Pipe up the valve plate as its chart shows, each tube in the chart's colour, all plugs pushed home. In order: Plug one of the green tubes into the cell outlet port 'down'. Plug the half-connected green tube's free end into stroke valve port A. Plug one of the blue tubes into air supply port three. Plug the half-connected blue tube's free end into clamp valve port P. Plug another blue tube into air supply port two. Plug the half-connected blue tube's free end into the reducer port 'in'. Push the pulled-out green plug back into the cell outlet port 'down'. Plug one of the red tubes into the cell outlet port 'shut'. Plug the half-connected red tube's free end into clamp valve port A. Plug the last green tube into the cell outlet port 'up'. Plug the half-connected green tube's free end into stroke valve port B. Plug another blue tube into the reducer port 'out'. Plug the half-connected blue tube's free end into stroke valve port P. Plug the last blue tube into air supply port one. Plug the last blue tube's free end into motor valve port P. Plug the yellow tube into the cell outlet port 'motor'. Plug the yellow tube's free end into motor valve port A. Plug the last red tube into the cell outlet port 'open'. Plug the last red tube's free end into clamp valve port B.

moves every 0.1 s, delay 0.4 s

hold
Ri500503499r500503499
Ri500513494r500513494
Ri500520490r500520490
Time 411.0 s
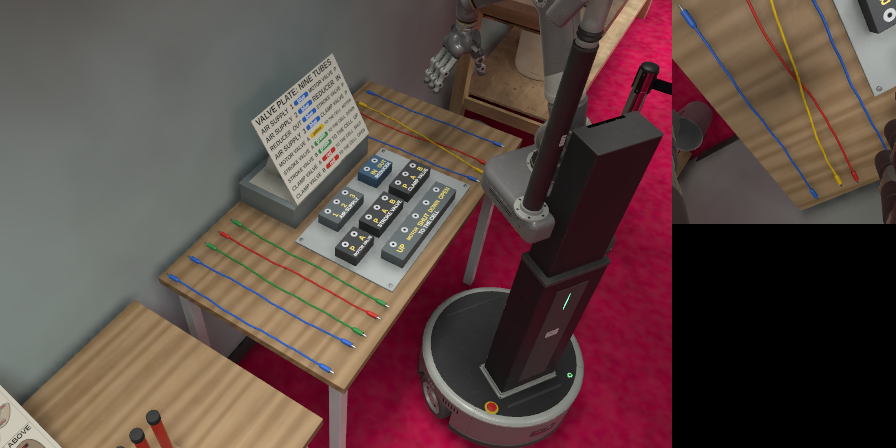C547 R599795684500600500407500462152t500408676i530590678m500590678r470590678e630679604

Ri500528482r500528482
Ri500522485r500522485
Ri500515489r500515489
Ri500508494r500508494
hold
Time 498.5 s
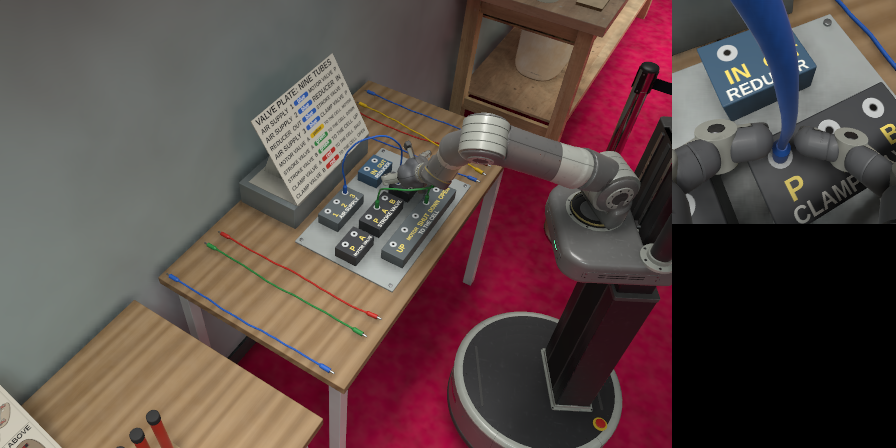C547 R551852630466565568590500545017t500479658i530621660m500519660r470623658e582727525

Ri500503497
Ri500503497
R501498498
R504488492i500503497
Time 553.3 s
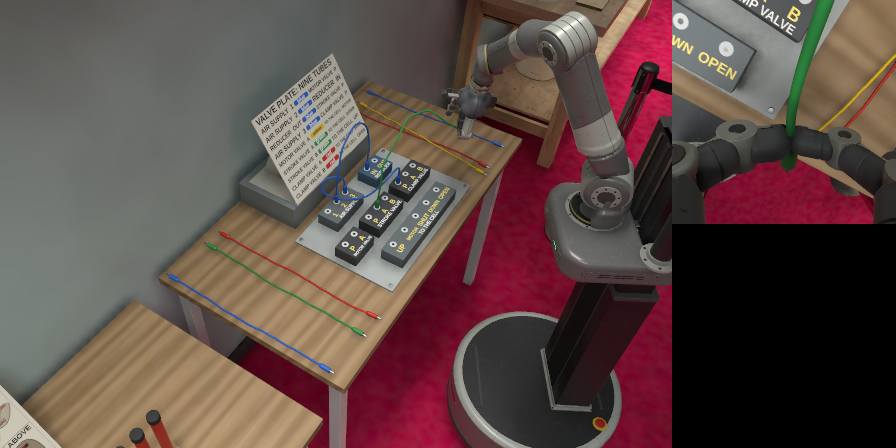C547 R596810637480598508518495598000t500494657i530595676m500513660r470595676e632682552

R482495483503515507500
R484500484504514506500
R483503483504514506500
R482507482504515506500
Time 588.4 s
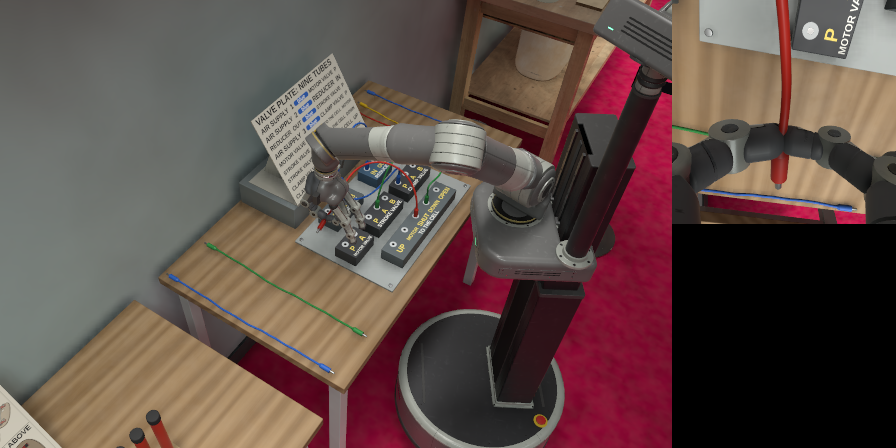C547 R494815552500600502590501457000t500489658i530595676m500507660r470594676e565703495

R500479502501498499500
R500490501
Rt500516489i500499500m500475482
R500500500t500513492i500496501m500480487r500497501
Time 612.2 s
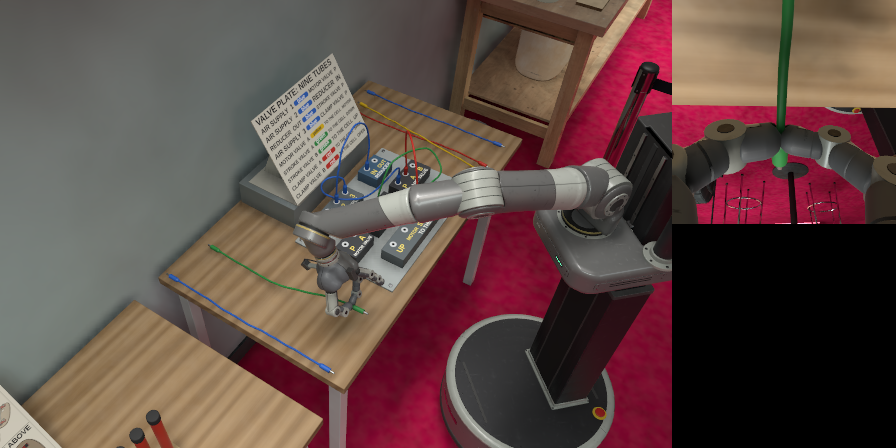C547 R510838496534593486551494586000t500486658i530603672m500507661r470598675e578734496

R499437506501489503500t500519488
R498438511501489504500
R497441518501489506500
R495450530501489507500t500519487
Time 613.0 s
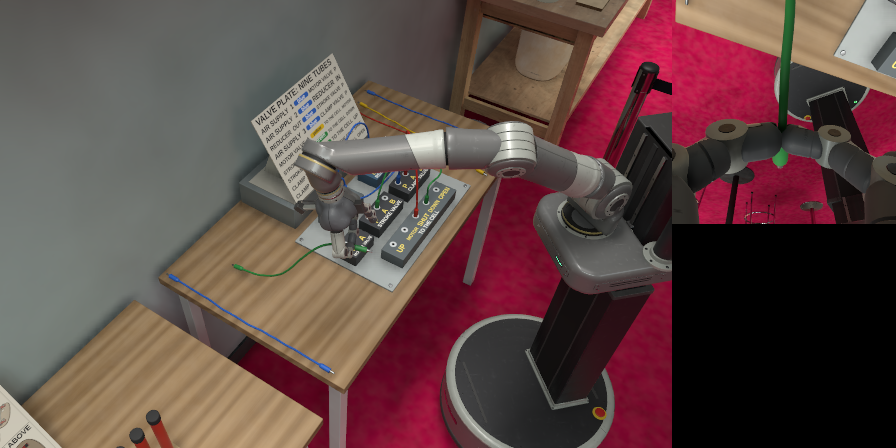C547 R509784504524597498523496597000t500487659i530594676m500507662r470594676e591709503

R516499554500490514500
R527500549500490514500
R536502539499490514500
R540505530499491514500e557467517
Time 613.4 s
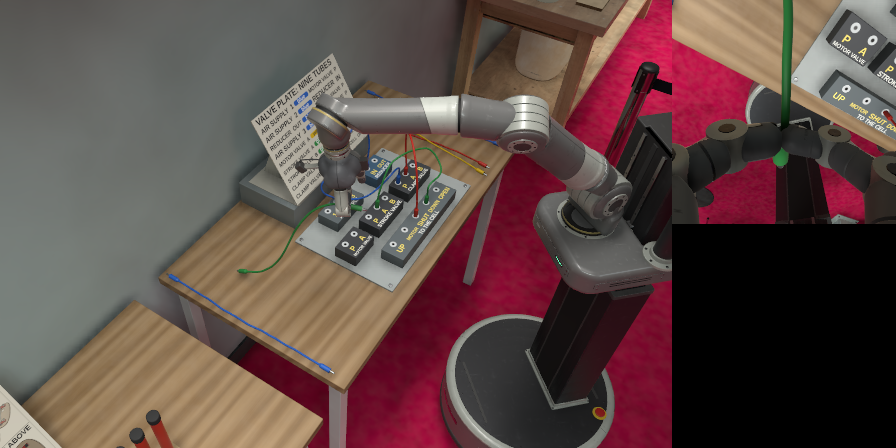C547 R506776528509600502505497600000t500487659i530594676m500507662r470594676e599699510

R539518525498491515500e552474516
R535534520497491516500
R524541515497492514500
R513538509497494512500m500470476
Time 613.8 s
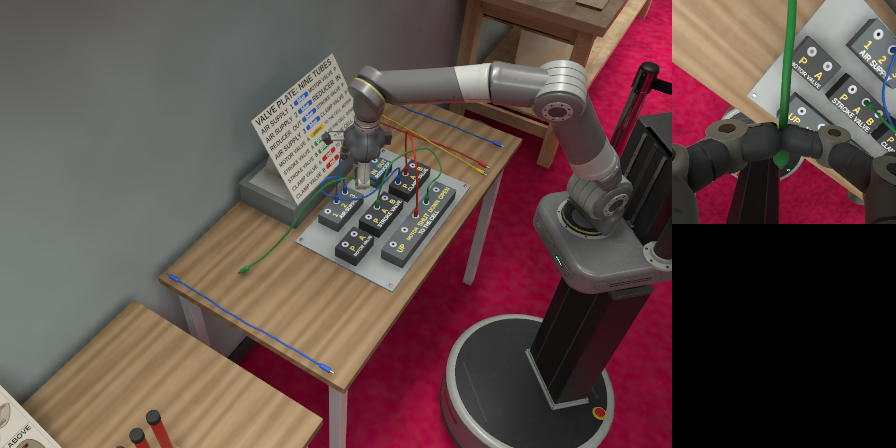C547 R519777548488599500489498599000t500487659i530594676m500507662r470594676e621683518

R507535504497495511500
R505534502496495511500
R504532502496495510500
R502530502497496509500
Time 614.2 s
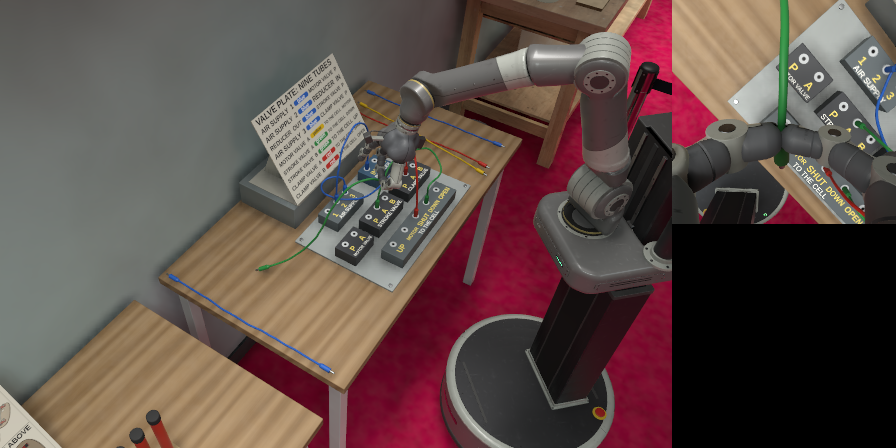C547 R531791556467594493476499597000t500487659i530594676m500507662r470594676e633678526

R501530500497496509500
R500530500496496509500
R500531501495496509500
R500532501495496510500
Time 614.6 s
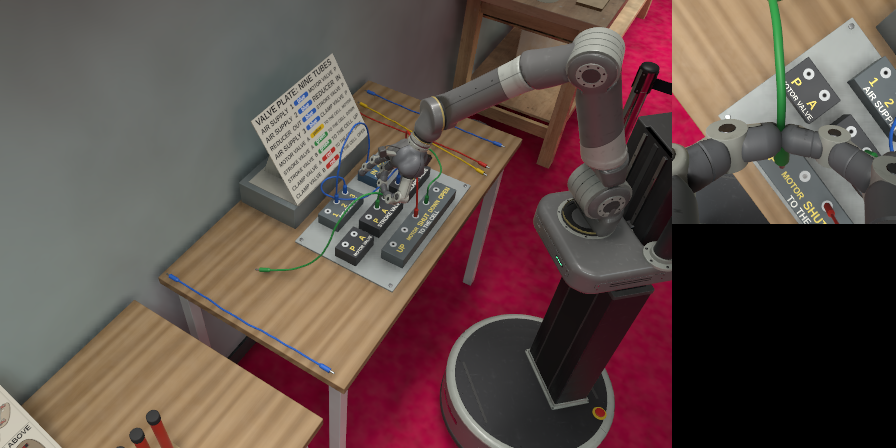C547 R533805557454587486469499595000t500487659i530594676m500507662r470594676e628679531

R500533501495496510500
R499534501495496510500
R499539501495496511500
R499542501495496511500
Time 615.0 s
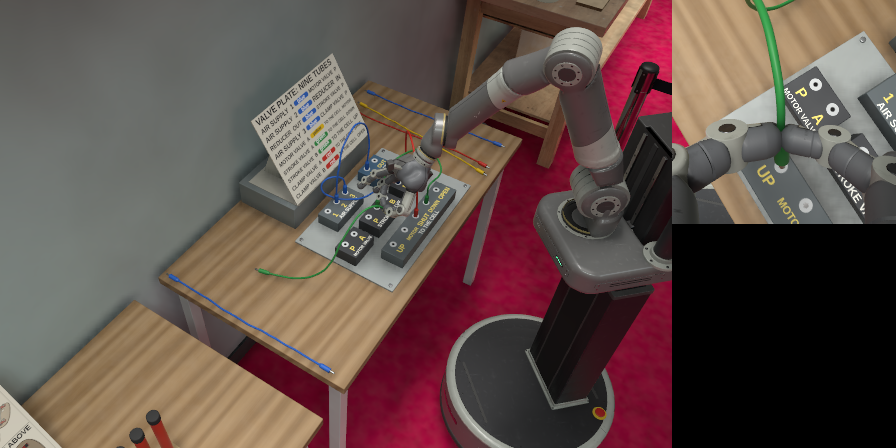C547 R533819557444580478463500593000t500487659i530594676m500507662r470594676e617685538

R499536501496498507500
R499526500
R499513499499500501500
Rt500518488m500471478
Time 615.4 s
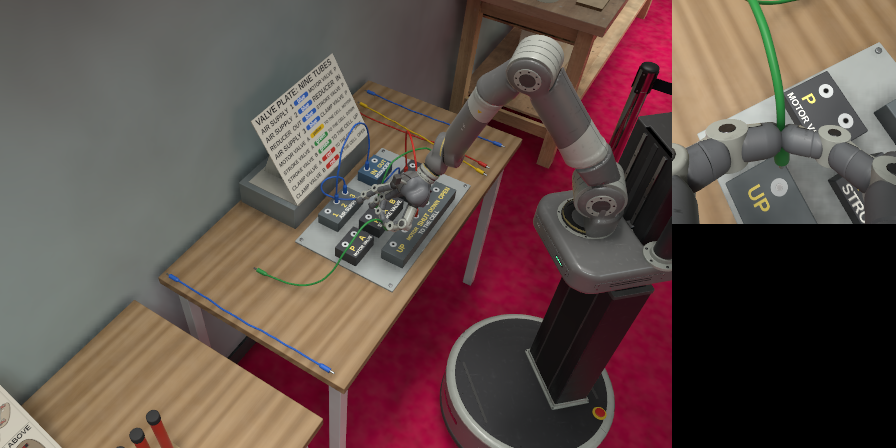C547 R534835557435570469457500590000t500487659i530594676m500507662r470594676e599698549

R500500500t500515491i500497501m500476483r500497501
Rt500511493i500495502m500481487r500495502
Rt500510494i500497501m500483489r500497501
Ri500500501r500500501
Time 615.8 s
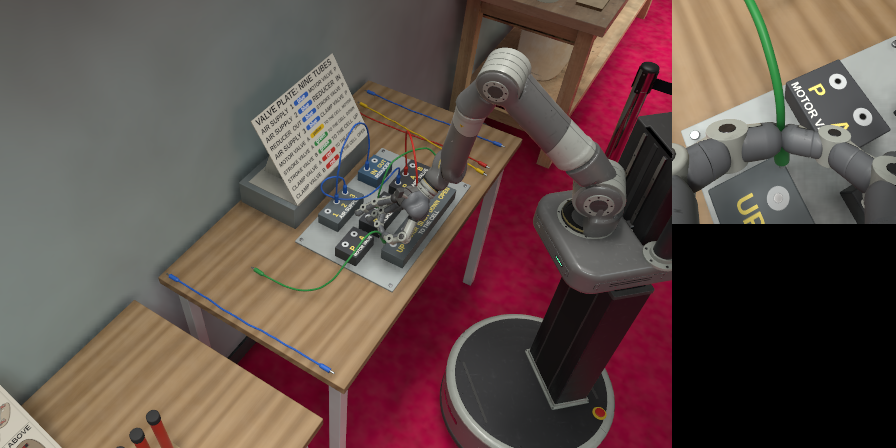C547 R533844557433566466455500589000t500487659i530594676m500507662r470594676e594705552

Ri500502499r500502499
Ri500503499r500502499
R502501501r500502499
R507502503
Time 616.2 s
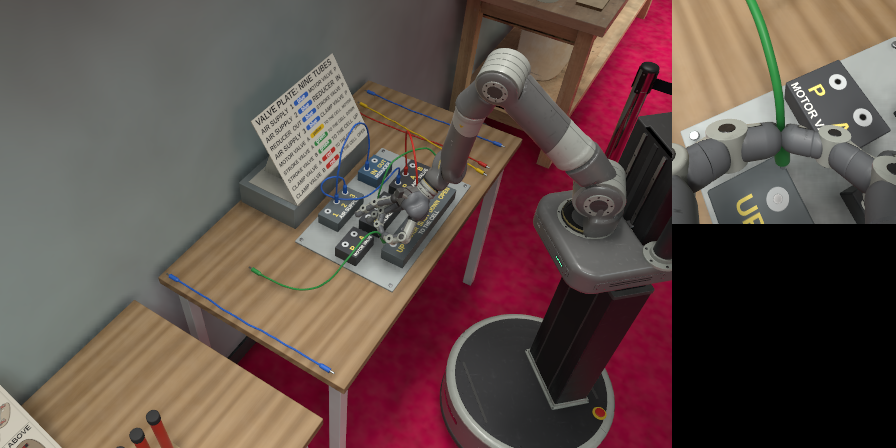C547 R533844557433566466455500589000t500486659i530591678m500508662r470591678e593705552

R511503504
R513504505
R510506504
R506508503
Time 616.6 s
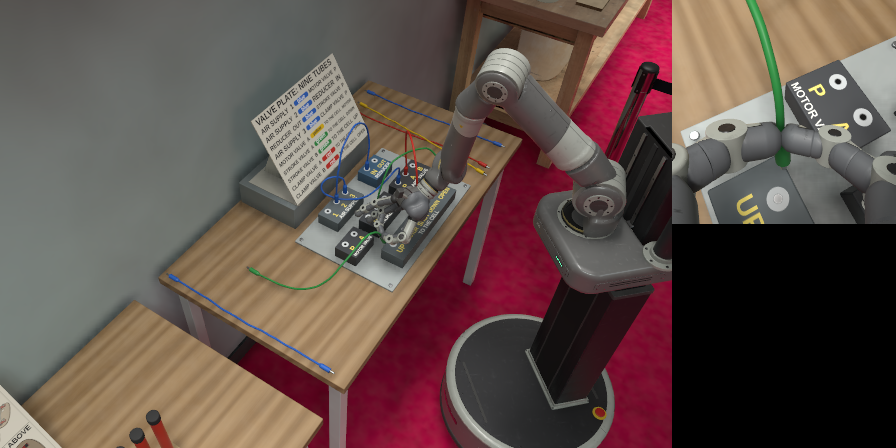C547 R534845557433566466455500589000t500486659i530594677m500508662r470593677e594705553

R504509502
R503509501
R503507502
R506505504t500512493m500480487
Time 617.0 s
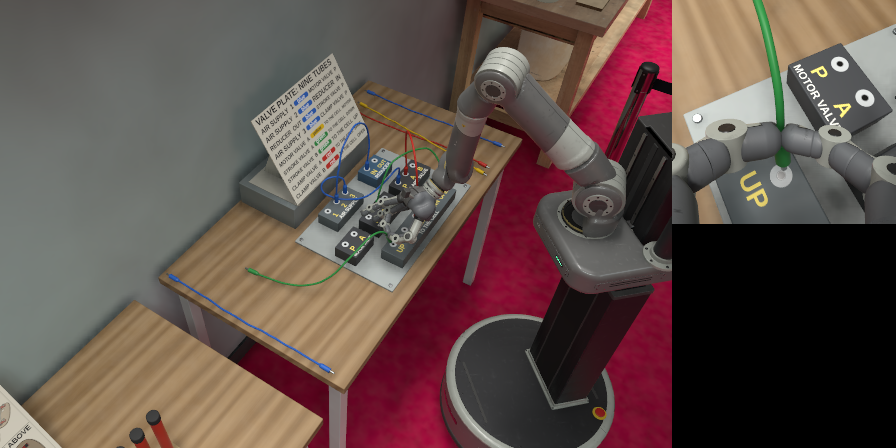C547 R539847559433566466455500589000t500486659i530594677m500508662r470594676e593707556

R507505506500500499500t500514491m500478484
R508506507t500515490m500475482
R507506506t500517489m500473480
R506507504t500518488m500471477
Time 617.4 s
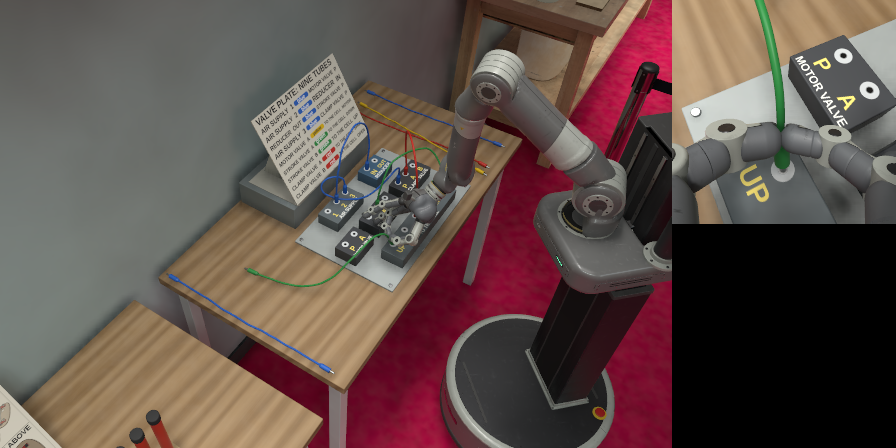C547 R539849559432565466455500589000t500486659i530594677m500508662r470594676e592708557

R504506502t500519487m500470476
R502506502
R502505502
hold
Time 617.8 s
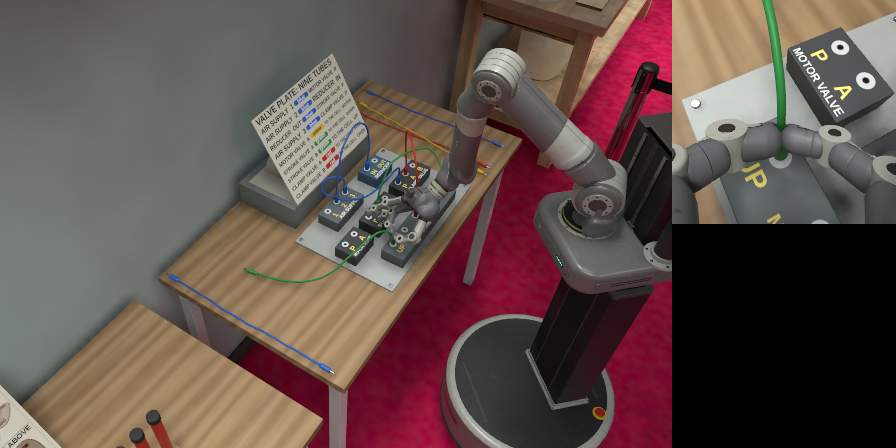C547 R542849561432565466456500590000t500487658i530594677m500507662r470594676e592709559

hold
R501505499
hold
hold
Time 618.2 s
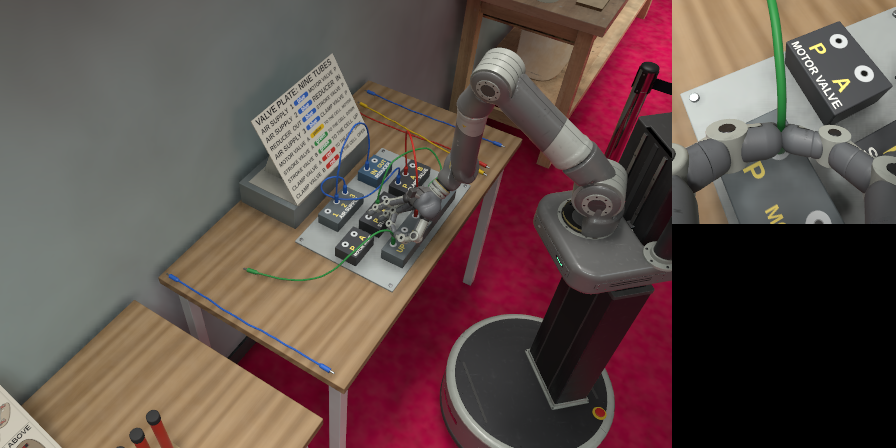C547 R543849562432565466456500590000t500487658i530594677m500507662r470594676e592709560

hold
hold
hold
hold
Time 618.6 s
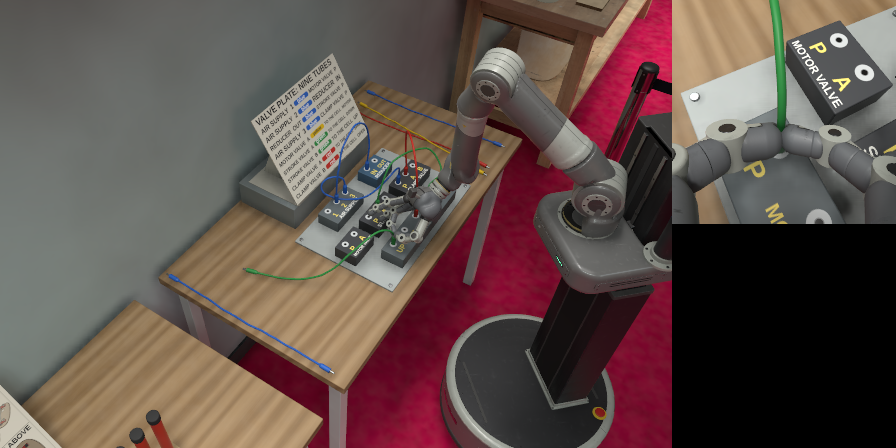C547 R543849562432565466456500590000t500487658i530594677m500507662r470594676e592709560

R500506499
R500508499
R499509499
R500509500
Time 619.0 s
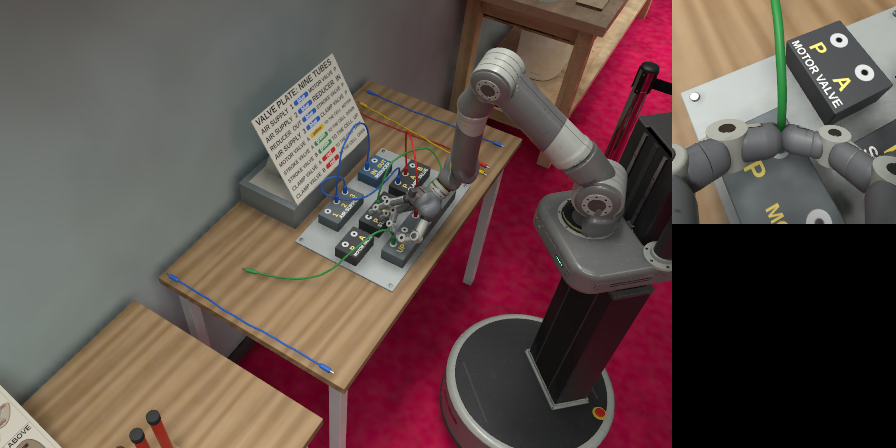C547 R543849562432565466456500590000t500487658i530594677m500507662r470594676e592709560

R500510500
R500511500t500519488
R500512499
hold
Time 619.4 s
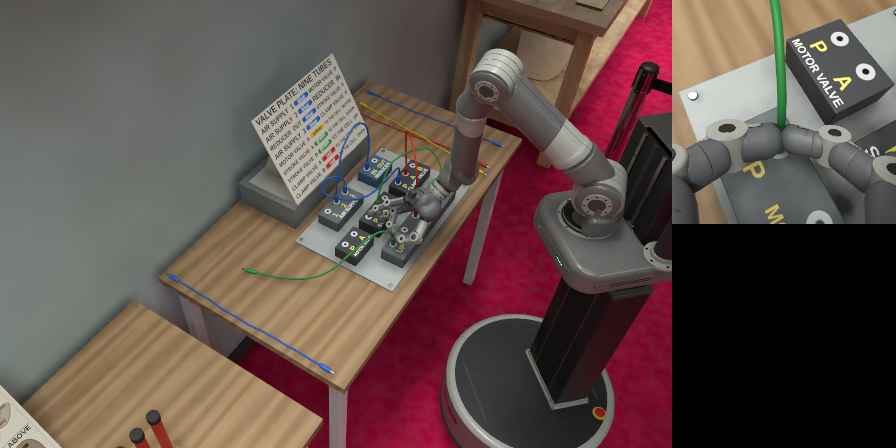C547 R543850562432565467456499590000t500487658i530594677m500508662r470595676e591710560

hold
R500506500
R500502499t500518488i500501499m500470477
R500501499t500513492i500509496m500479484r500506497
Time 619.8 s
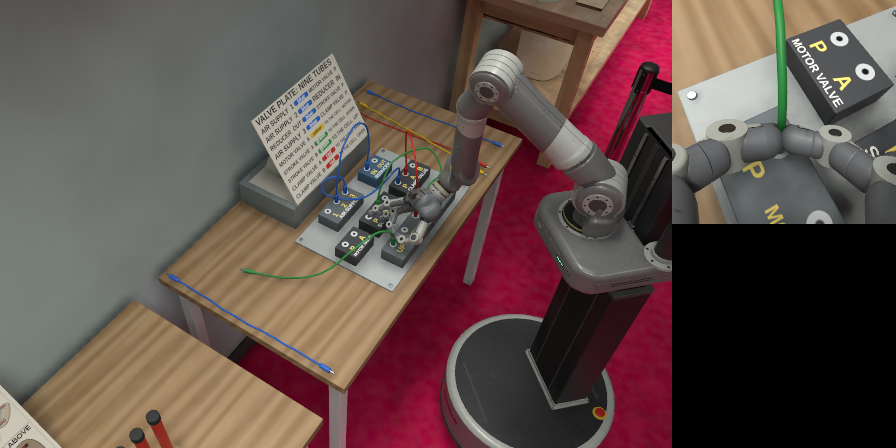C547 R543850562432565467456499590000t500487658i530594677m500508661r470595676e591710560

Rt500501497i500520489m500496494r500512494
Rt500494499i500520489m500509498r500525485
Rt500492500i500519487m500511499r500517490
Rt500492501i500514489m500512500r500516489
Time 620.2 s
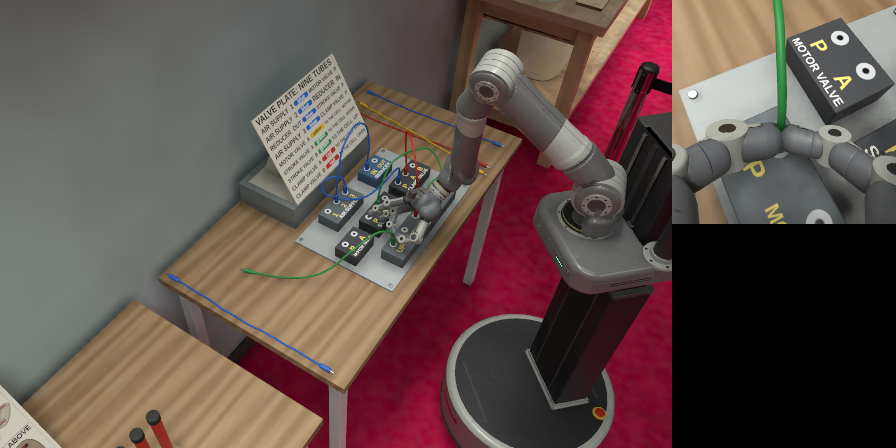C547 R543850562432566466455500589000t500487658i530596676m500508662r470595676e592710559

Rt500493501i500510492m500506500r500510492
Rt500497500m500502500
Rt500500501m500499500
Rt500501500
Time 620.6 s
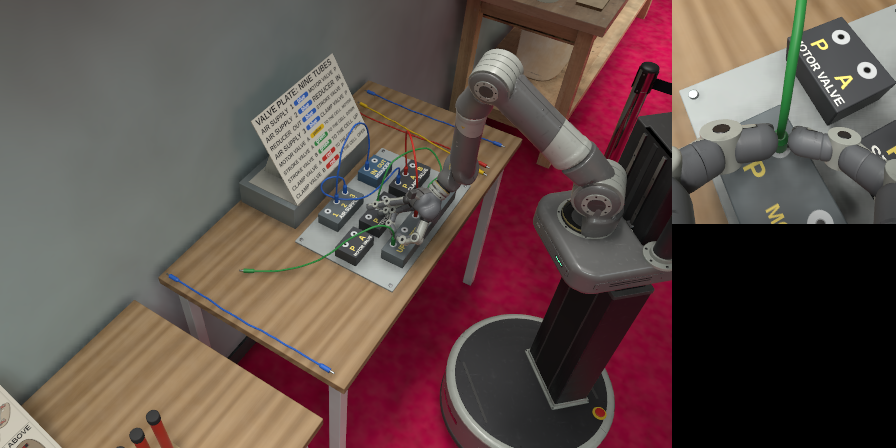C547 R543851562433566466455500589013t500481657i530619662m500517660r470617664e592710559

hold
Rt500501500
hold
hold
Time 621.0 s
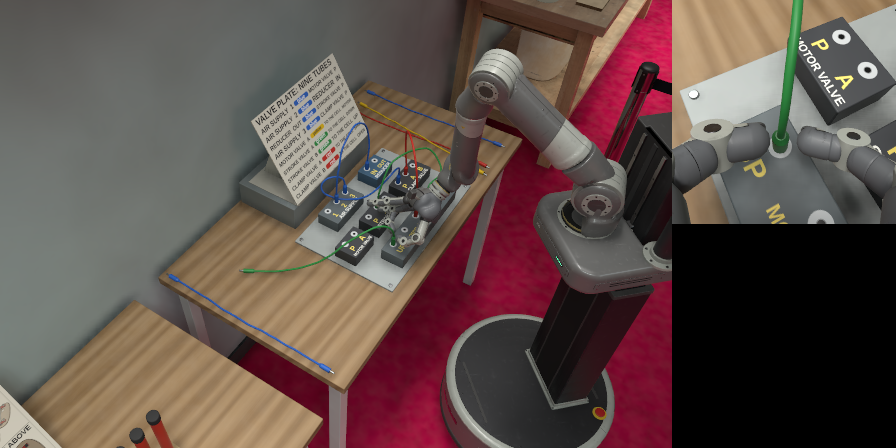C547 R543851562433566466455500589017t500478658i530625657m500519660r470624658e592710559

R509489501
R520477501
R530467493501500498500
R533463485502497495500
R522466482504487493500
R508472484505478492500
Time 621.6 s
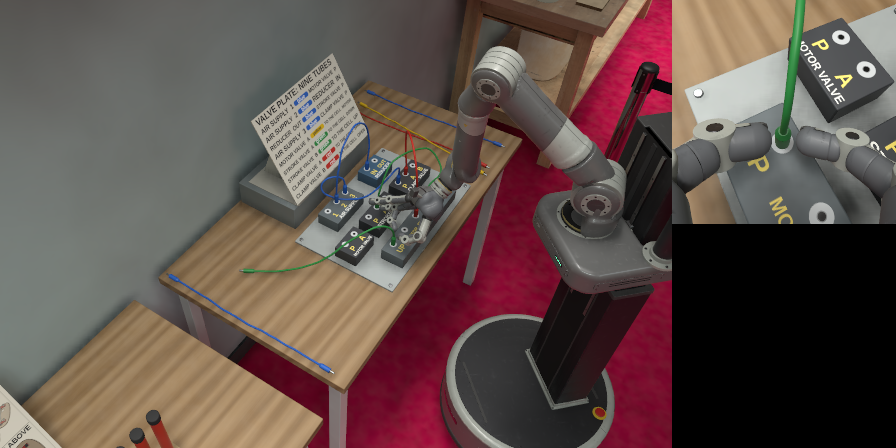C547 R547846562433566466456500590016t500479658i530625657m500519660r470624658e596705559

R498482483506473491500
R495491479507472492500
R490496479508472493500
R484498482509473494500
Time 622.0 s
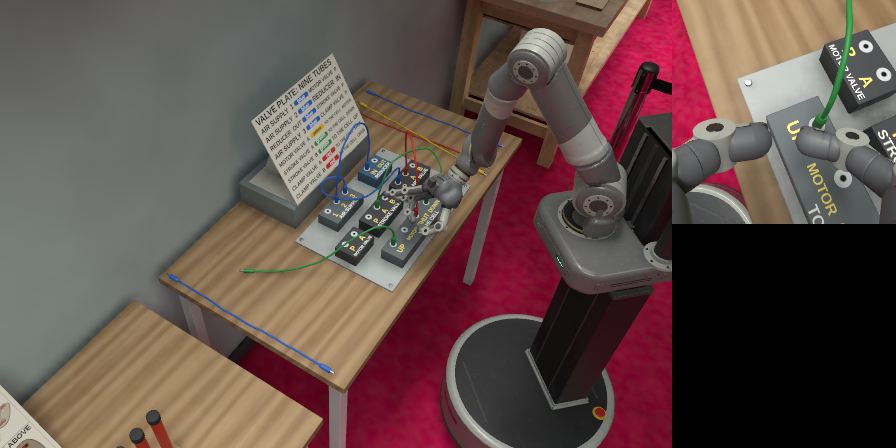C547 R557831555445573460441500581016t500479658i530625657m500518660r470624658e612689549

R478500490509473495500
R475500496509473496500
R474500500510473497500
R475499501510473498500
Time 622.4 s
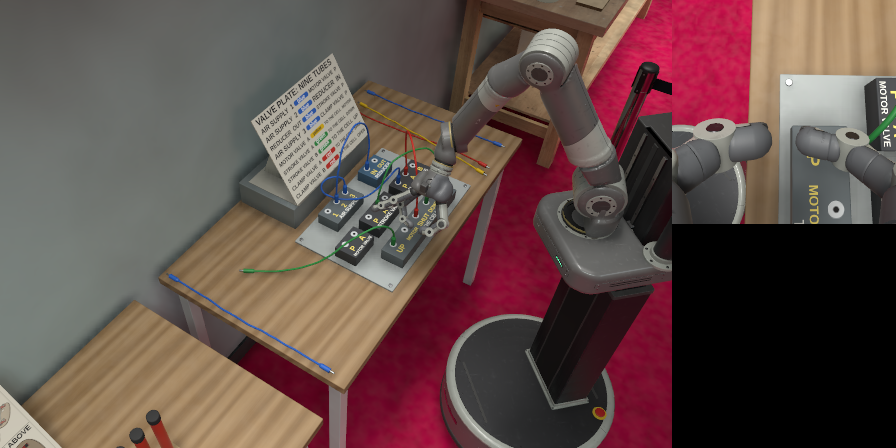C547 R554829546472583452413500550016t500479658i530625657m500518660r470624658e611688542

R476499502510473499500
R477500503510473500500
R478500504509474501500
R478500504509474502500e487511488
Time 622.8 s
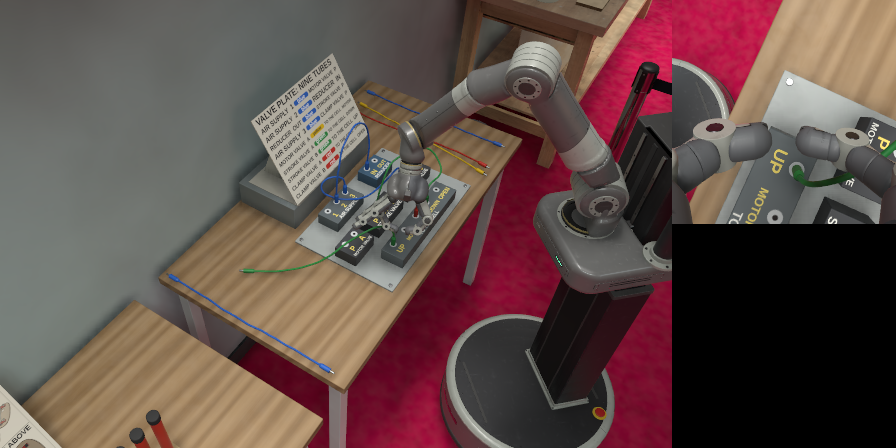C547 R543829546496591458401500510016t500479658i530625657m500518660r470624658e602694537

R478500504510473504500e489510487
R478500504509474505500
R479500505508474505500
R479501506508474506500
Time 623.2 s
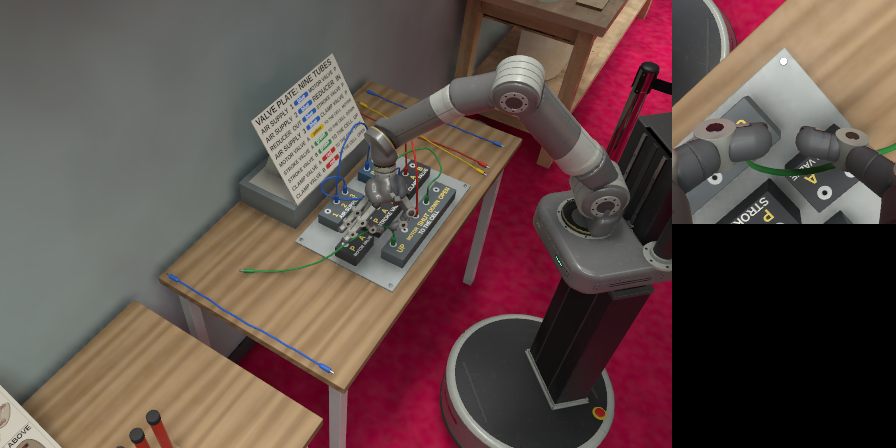C547 R533829548509596473405500469016t500479658i530625657m500518660r470624658e595699533

R478502506508474507500
R478503505507473508500
R478504505506473508500
R478506507505474509500
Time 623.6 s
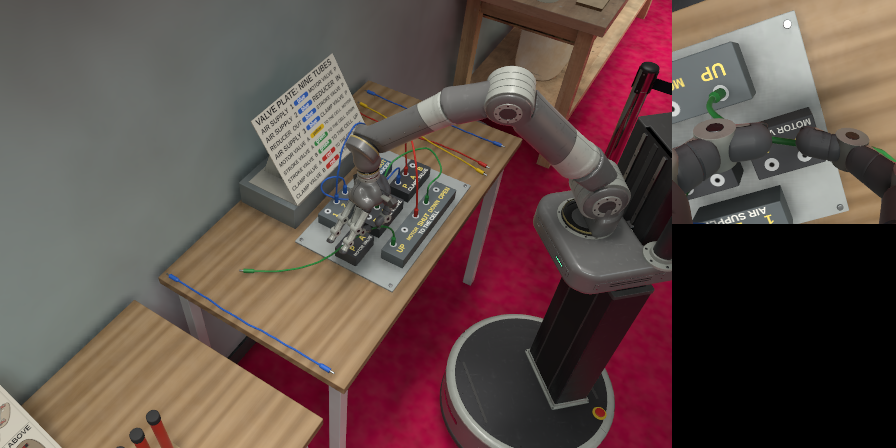C547 R524829551510599489425500434016t500479658i530625657m500518660r470624658e592702530

R478510507504474509500
R479514507503475509500
R483519506501479509500
R488522505501484507500
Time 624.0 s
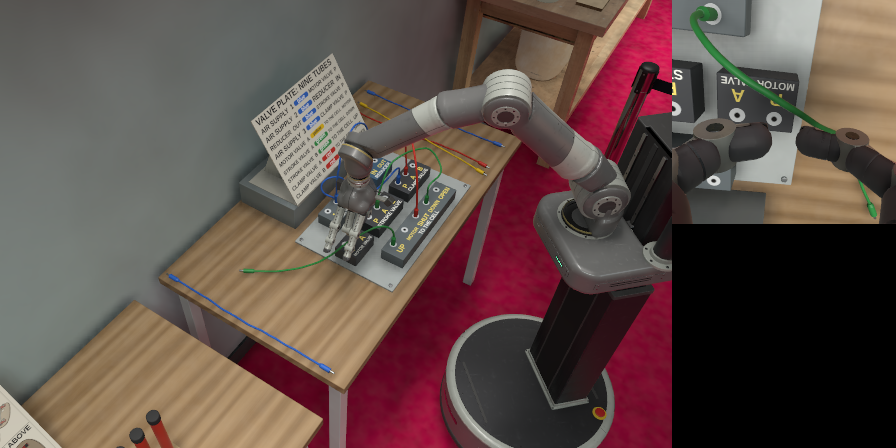C547 R514831554500600500459500409016t500479658i530625657m500518660r470624658e591704531

R495522503500491504500
R499520500
R500512500500500501500
hold
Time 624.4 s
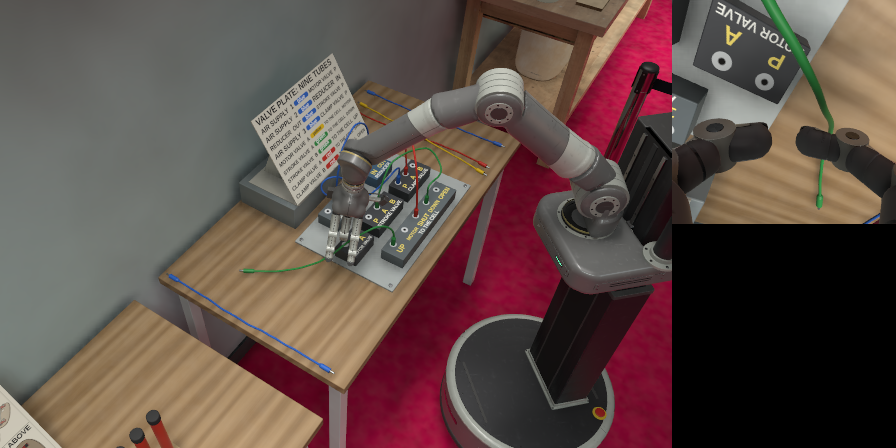C547 R506839556488599502491500400016t500479658i530625657m500518660r470624658e588708537

R501500500
hold
hold
B502500500
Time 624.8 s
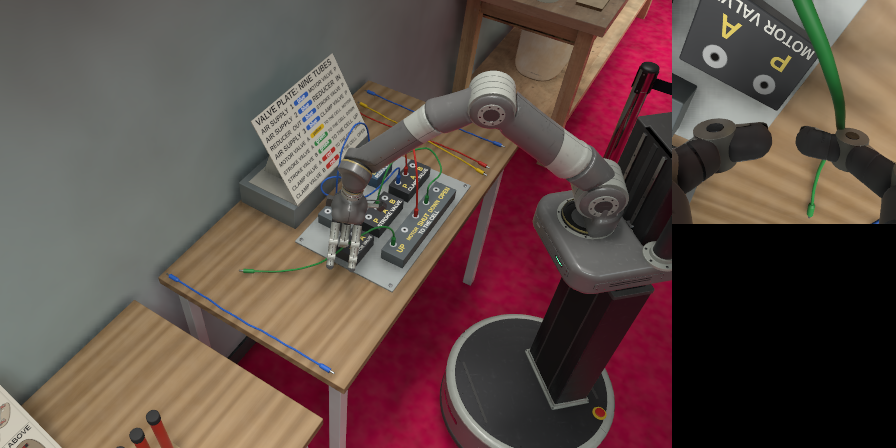C547 R505844557487599501493500400016t500479658i530625657m500518660r470624658e586710538

B509500500
B520500498
B533500492
B544499487
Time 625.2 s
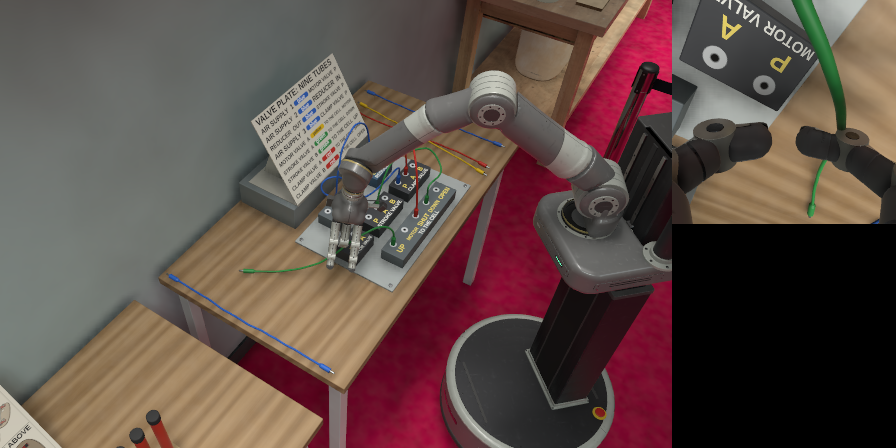C547 R505844556486599501493500400016t500479658i530625657m500518660r470624658e586710538

B553498486
B558498488
B561497491
B562497492
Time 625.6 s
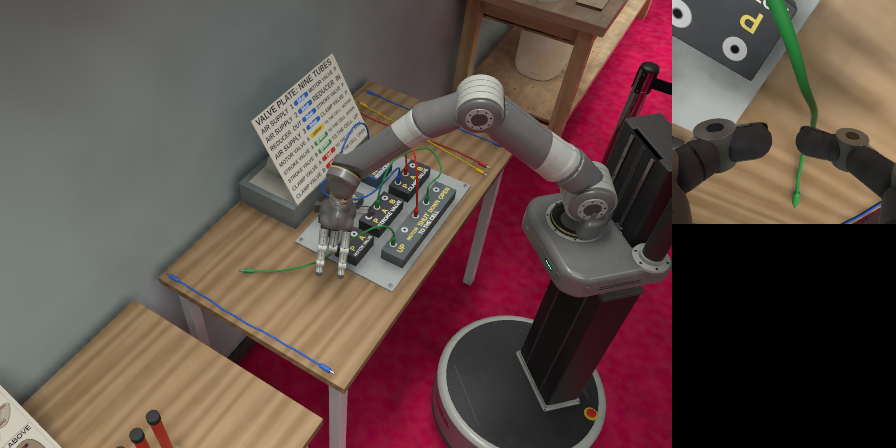C547 R491844550486599501495500400016t500479658i530625657m500518660r470624658e573710533

B560497495
B554497497
B546497499
B536498502
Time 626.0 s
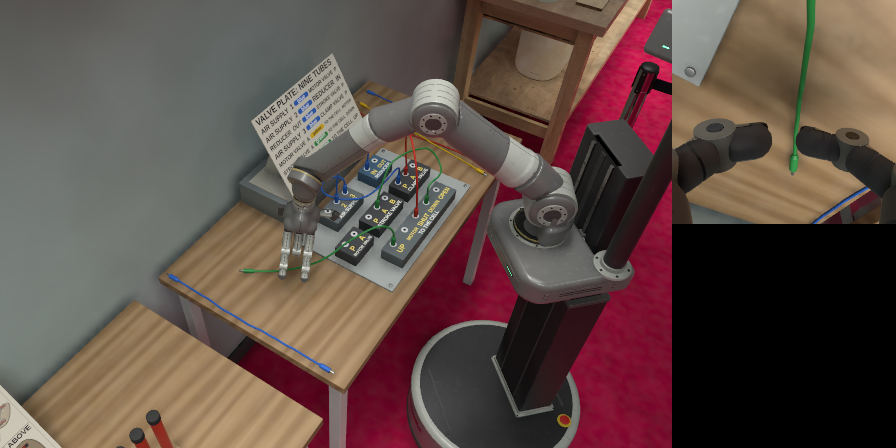C547 R466844548486599501493500400016t500479658i530625657m500518660r470624658e547710530

B524498503
B510498502
hold
hold
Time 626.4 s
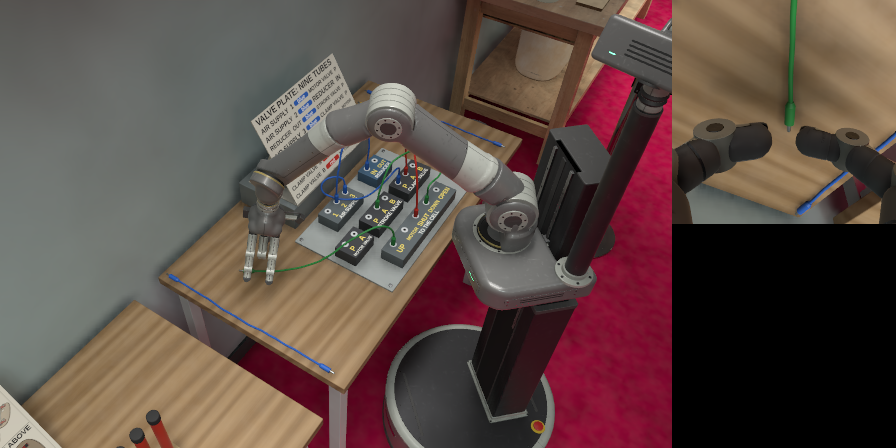C547 R445845545487599501492500400016t500479658i530625657m500518660r470624658e526710526

hold
hold
hold
hold
